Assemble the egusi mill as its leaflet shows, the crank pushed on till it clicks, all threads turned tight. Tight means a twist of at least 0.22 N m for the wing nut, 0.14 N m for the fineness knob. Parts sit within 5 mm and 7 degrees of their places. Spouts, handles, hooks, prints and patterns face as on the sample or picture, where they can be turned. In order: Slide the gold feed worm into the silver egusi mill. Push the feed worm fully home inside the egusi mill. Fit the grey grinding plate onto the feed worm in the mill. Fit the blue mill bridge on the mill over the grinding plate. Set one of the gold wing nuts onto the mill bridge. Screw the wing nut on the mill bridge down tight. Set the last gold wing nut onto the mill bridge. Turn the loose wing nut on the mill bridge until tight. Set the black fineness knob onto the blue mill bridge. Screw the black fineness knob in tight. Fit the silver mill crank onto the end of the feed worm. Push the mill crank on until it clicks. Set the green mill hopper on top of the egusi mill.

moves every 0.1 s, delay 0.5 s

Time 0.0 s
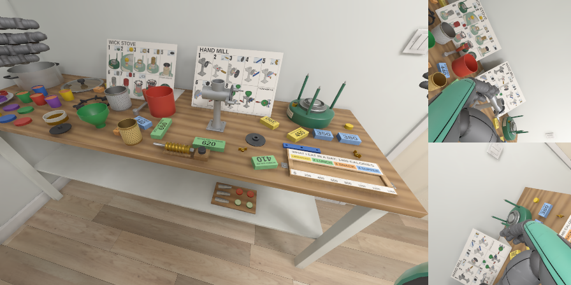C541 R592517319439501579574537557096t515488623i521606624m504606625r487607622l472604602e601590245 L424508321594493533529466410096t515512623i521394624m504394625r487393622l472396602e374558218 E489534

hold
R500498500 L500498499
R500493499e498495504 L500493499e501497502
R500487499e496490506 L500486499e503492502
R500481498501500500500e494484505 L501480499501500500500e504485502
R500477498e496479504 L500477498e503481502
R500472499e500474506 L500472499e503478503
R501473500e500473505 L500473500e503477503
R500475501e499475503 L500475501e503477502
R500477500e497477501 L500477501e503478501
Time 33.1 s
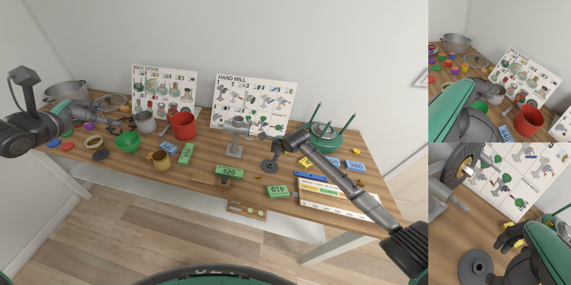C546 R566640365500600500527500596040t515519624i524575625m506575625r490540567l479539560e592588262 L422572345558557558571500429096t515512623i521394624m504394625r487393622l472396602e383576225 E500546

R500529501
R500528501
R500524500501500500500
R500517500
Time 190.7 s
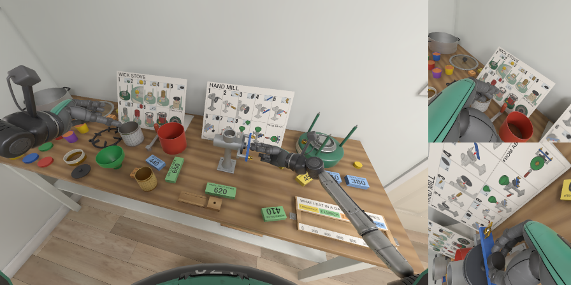C546 R539622361403500525519566572020t514529624i524564625m507564625r491540558l479540552e590596245 L422572345558557558571500429096t515512623i521394624m504394625r487393622l472396602e383576225 E500546

R499500500459500510500
R499500500468500509500t506536484r500502499
R499500500482499505500
hold
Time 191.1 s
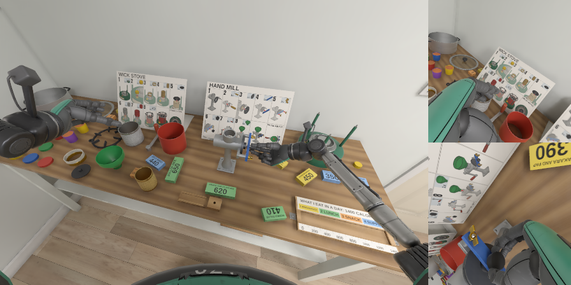C546 R539622361403500526506597525020t514529624i524564625m507564625r490541557l478541551e595589256 L422572345558557558571500429096t515512623i521394624m504394625r487393622l472396602e383576225 E500546

hold
hold
Rt503519494i498491497m499491496
Rt499500500i500499500m500499500
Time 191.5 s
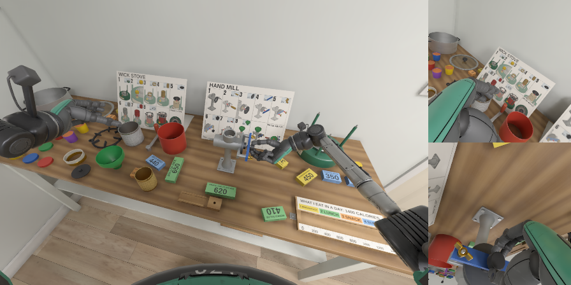C546 R539622361404500526494597476020t514528624i524564625m507564625r490543556l478542550e591584268 L422572344558558558571500429096t515512623i521394624m504394625r487393622l472396602e383576225 E500546

Rt500499500i500501500m500501500
Rt500499500i500502500m500502500
Rt500499500i500502500m500502500
Rt500499500i500503500m500503500
Rt500494500i500506500m500506500r500498504l500499503
Rt501495500r500499503
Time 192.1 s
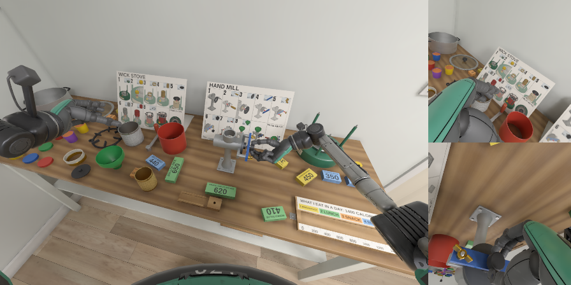C546 R539623361403500525493596474022t514527624i524564625m507564625r490543555l478542550e590584270 L422572345558557558571500429096t515512623i521394624m504394625r487393622l472396602e383576225 E500546

Rt501497500i499504500r500498507l501498506
Rr500499504l500499503
hold
Rr500500502l501499503
hold
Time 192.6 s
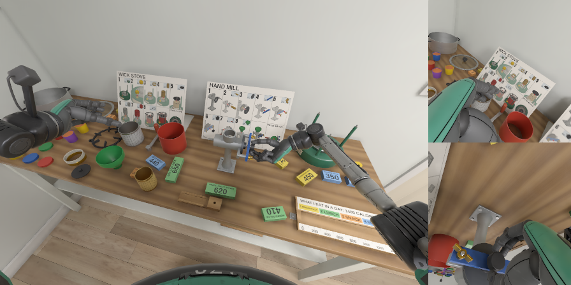C546 R539623361403500525493596474030t514524624i525568625m507569625r490543556l478542551e590584270 L422572345558557558571500429096t515512623i521394624m504394625r487393622l472396602e383576225 E500546

Rr500500502
Rr500500502l500500502
R500500500503500499500r500499502
R501500500519501495500t500505500i500498500m499498500l500501500e513504482
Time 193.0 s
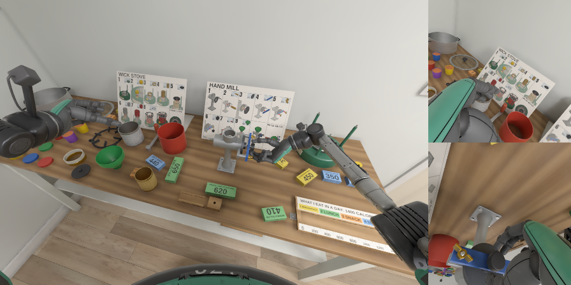C546 R539623361403500525493596474037t515521624i524572625m507572625r490541562l478540556e590584270 L422572345558557558571500429096t515512623i521394624m504394625r487393622l472396602e383576225 E500546

R501500499537501490500t500501500i500499500m499500500l500500501
R501500498548500487500t500506499i500497499m500497499r500500499l500500499
R500499498551500487500t500498500i500501500m500501500r499500500l500499500
R500499499552500487500
R500499500551501487500r500500501
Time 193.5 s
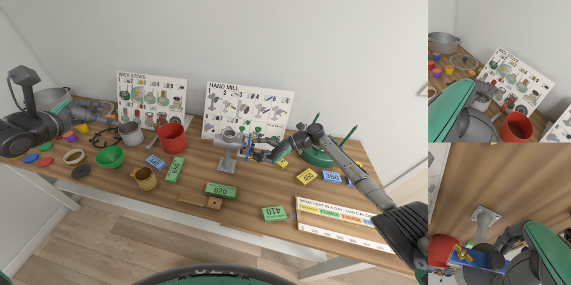C546 R539623361403500525494597475037t515521624i524572625m507572625r490541565l479539559e590584270 L422572345558557558571500429096t515512623i521394624m504394625r487393622l472396602e383576225 E500546

R500499501548501488500
R500500501545501489500l500501500
R501501500543501489500
R501501500542502489500
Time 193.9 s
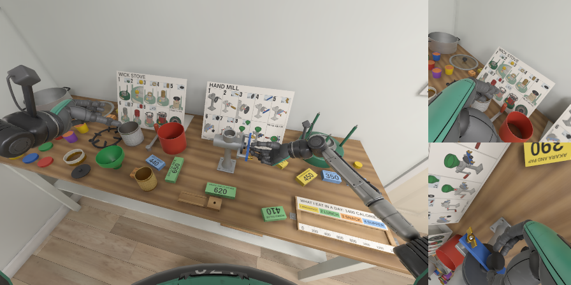C546 R539623361403501525507597523031t515524624i524570625m506571624r490540565l479539559e595588256 L422572345558557558571500429096t515512623i521394624m504394625r487393622l472396602e383576225 E500546

R500500500543501489500
R499500500545501488500
R499500500543501489500
R500501500528501493500
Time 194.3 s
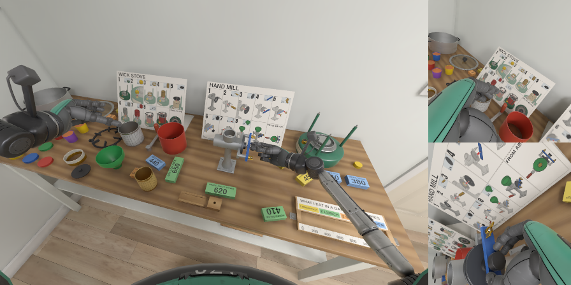C546 R538622361403500524521552583035t515522624i524572625m506572625r490540566l479539559e588597245 L422572345558557558571500429096t515512623i521394624m504394625r487393622l472396602e383576225 E500546

R501501500512501497500
hold
Rm501501501
hold
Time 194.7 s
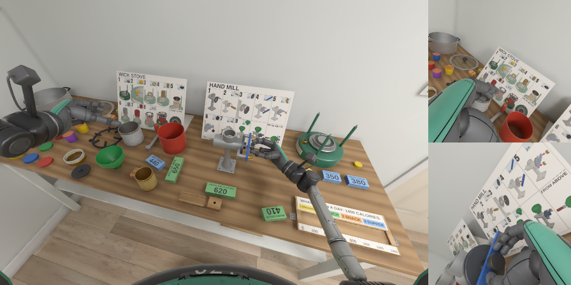C546 R539622361403500525525495597035t515522624i524572625m506572625r490540566l478539559e568605245 L422572345558557558571500429096t515512623i521394624m504394625r487393622l472396602e383576225 E500546

Rt500504500i500496500m501496500
Rm500495500
Rt500504500i500496500m500495500
Rt500504500i500496500m500495500
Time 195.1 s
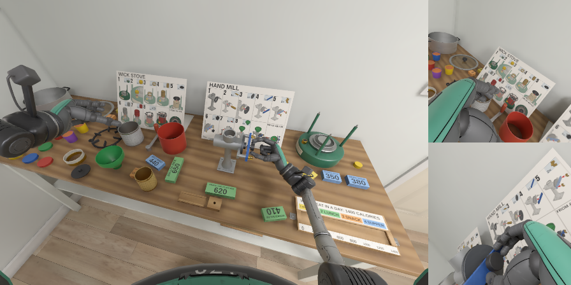C546 R539623361404499527525469592035t515522624i524572625m506571625r490540566l478539559e562604250 L422572344558558558571500429096t515512623i521394624m504394625r487393622l472396602e383576225 E500546

Ri500496500m500495500
Rt500498500i500496500m500495500
Rt500501500i500499500m500499499
Rt501517495i499493498m499492496r500500498l501500499
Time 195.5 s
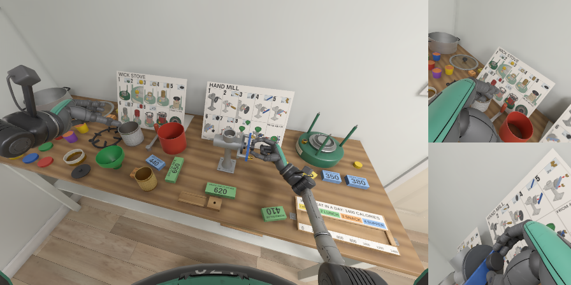C546 R539623361404500527525469592030t515524624i524569625m507569625r490540566l478539559e562604250 L422572344558557558571500429096t515512623i521394624m504394625r487393622l472396602e383576225 E500546

Rt503531489i498486495m499486493r500500497l501500497
Rt504538484i497482493m499482491
Rr500500497l501500497
Ri497481493m499481491r500500497l500500498
Ri498481493r500500497l500500498
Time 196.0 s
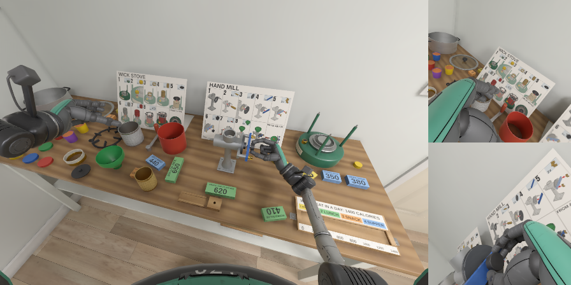C546 R539623361404500527525469592025t515525624i524565626m506564626r490540566l478539559e562604250 L422572344558558558571500429096t515512623i521394624m504394625r487393622l472396602e383576225 E500546

Rr500500497l500500498
hold
R500500500497500501500m501483492r500501497l500501498
R500500500484500504500e513501486
